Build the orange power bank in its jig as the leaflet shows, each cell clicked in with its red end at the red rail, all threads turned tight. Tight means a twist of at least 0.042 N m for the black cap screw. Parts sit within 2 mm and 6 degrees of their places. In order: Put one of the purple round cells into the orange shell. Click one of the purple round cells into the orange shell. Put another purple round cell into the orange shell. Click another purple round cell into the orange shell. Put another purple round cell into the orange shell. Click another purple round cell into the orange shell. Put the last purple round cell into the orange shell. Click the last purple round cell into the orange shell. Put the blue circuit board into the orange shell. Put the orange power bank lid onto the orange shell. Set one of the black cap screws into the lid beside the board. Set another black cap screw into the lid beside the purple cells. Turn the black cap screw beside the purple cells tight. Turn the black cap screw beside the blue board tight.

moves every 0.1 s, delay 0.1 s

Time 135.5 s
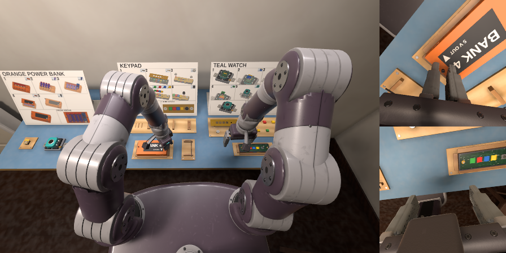C558 R550670332500600500600500507094e547549302 L466693339500600500432500574016e461571314

L499499499500443500500
L499499499500443500500
L500499499500443499500
L500499499500443499500
L500499499500443500500
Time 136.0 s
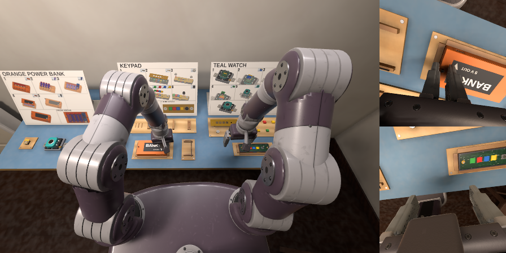C558 R550670332500600500600500507094e547549302 L466692339500600500403500475016e461571314

L500499499499443500500
L500500499500443499500
L499500499500443499500
L499499499500443500500
L500499499500443500500
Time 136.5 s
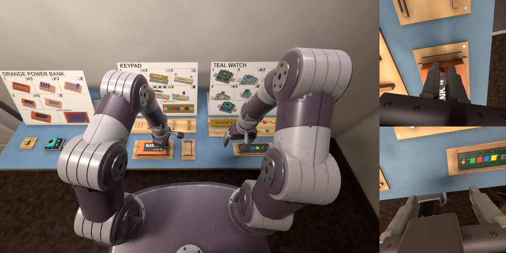C558 R550670332500600500600500507094e547549302 L466692339500600500477500403016e461571314

L500499499500443499500
L500499499500443499500
L500499499500443500500
L500500499500447500500
L500500500500467500500
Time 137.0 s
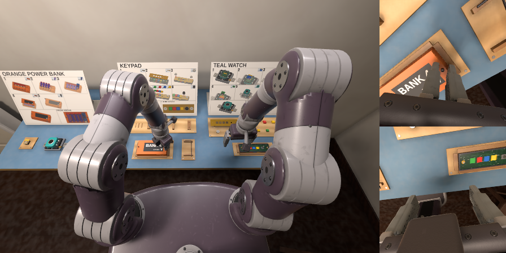C558 R550670332500600500600500507094e547549302 L467692339500600500575500434016e461570314

L499499500500489500484
hold
L500499499
L500499499500500500500
L500499499500504500500
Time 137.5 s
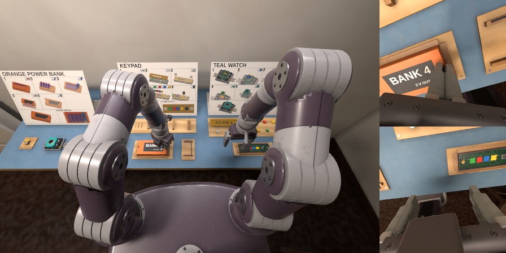C558 R550670332500600500600500507094e547549302 L466692339500600500586500450006e461571315

L500499499500524500500
L499499499501545500500
L499499499501555500500
L500499499500557500500
L500499499500557501500
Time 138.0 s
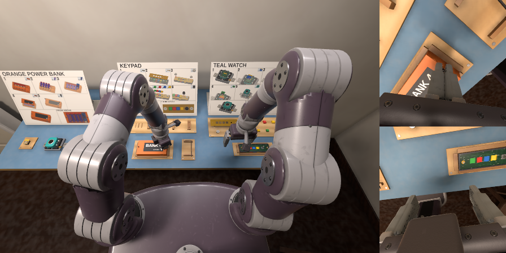C558 R550670332500600500600500507094e547549302 L466692339500600500536500407006e461570314

L499499499500557501500
L500499499500557500500
L500499499500557500500
L499499499500557500500
L499499499500557500500
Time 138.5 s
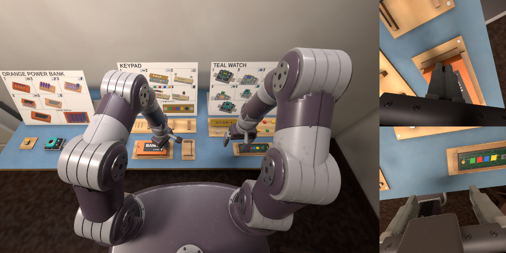C558 R550670332500600500600500507094e547549302 L467692339500600500434500425006e461571314

L499499499500557500500
L499499499501557501500
L499499499501557501500
L499499499500557501500
L499499499500557501500
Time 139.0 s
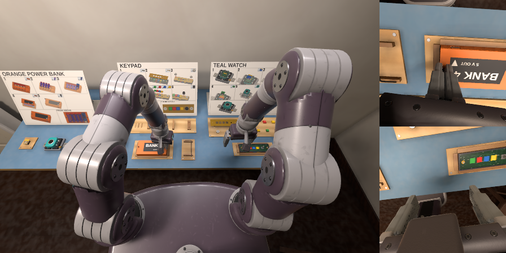C558 R550670332500600500600500507094e547549302 L466692339500600500403500523006e461571314

L499499499500557500500
L499499499500557500500
L499499499501558501500
L500499500501558501500
L500499500500557500500
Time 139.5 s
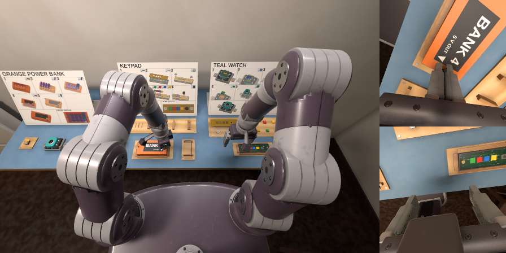C558 R550670332500600500600500507094e547549302 L466692339500600500475500597006e461571314

L500499499500557500500
L500499499501557500500
L500499499501557500500
L499499499501557500500
L499499499500557500500
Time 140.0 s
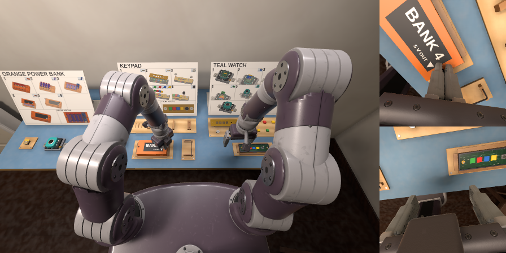C558 R550670332500600500600500507094e547549302 L467692339500600500574500567006e461571314

L499499499500553501500
L499499498500533500500
L499499498500512500500
L499499498
hold
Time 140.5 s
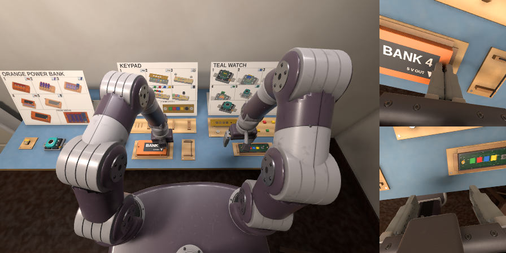C558 R550670332500600500600500507094e547549302 L466692339500600500599500511006e461571314

L499499498500499500512
hold
hold
hold
hold
L500496499
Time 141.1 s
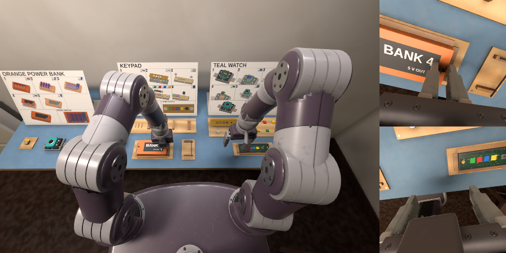C558 R550670332500600500600500507094e547549302 L466692339500600500599500512018e461571314

L500491499
L500483499
L500476499500500500540
L500467500500500500540
L500461500500500500540
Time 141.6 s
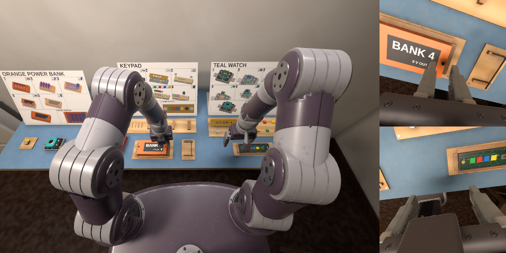C558 R550670332500600500600500507094e547549302 L466684339500600500599500512041e461565310

L499465499500500500538
L499474499
L500486500
hold
hold
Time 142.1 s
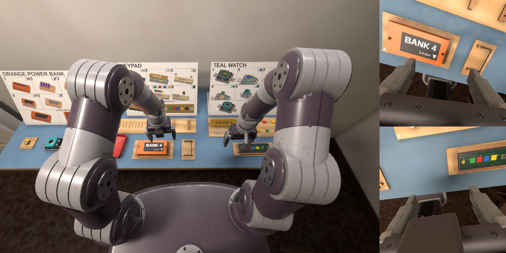C558 R550670332500600500600500507094e547549302 L466670339500600501599500512094e459555302

hold
hold
hold
hold
hold
